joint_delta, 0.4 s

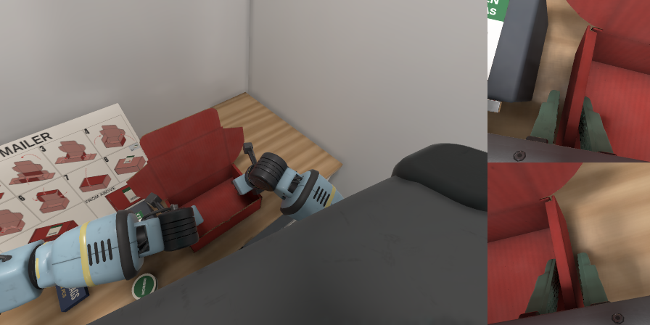R joints 30 23 -29 113 15 -82 25, 479 -185 37, 49 10 -87, 17 -99 -1, 22. L joints 81 17 -101 106 31 -89 108, 432 42 35, 47 10 -88, 19 -98 -1, 22. Torso joints 463. Base. Head -25 52. Camera 146 -32 614, 56 -26 -79, -42 -91 0

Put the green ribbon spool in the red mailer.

R557542511607568371447540 L557524566594619424489500 E500500
